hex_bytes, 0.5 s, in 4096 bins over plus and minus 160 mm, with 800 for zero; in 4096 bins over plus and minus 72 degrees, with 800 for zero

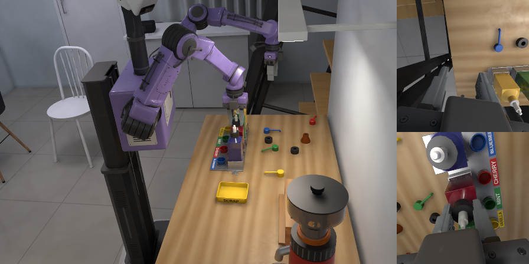R 84 745 1315, 0 100 0, -96 0 27, 33. L 277 672 1587, 0 100 0, -44 0 -90, 46. Base. Camera 905, -5 51 86, 100 10 0

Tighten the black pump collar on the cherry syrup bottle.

80B7FF80580080080077E80080080080080080082B800800800
